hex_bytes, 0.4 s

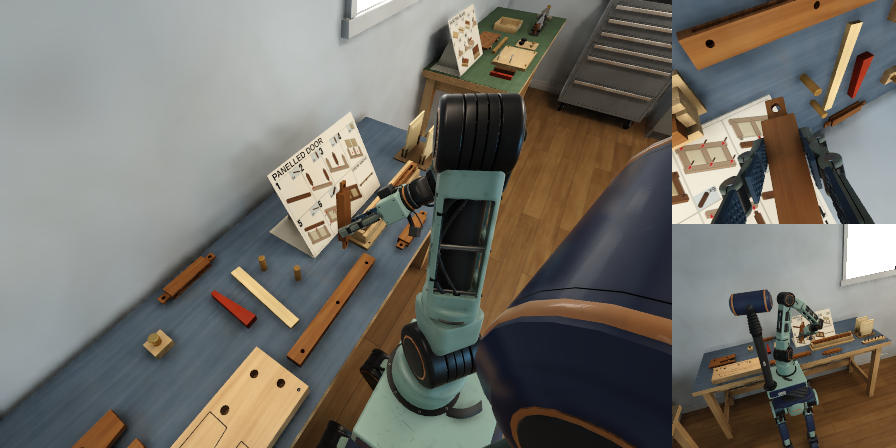R 46 665 586, -72 69 11, -44 -32 -84, 39. Base. Camera 835, 1 74 67, 100 -1 0

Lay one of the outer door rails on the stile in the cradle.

73C3EF602AEC5DE66BFFF800800800
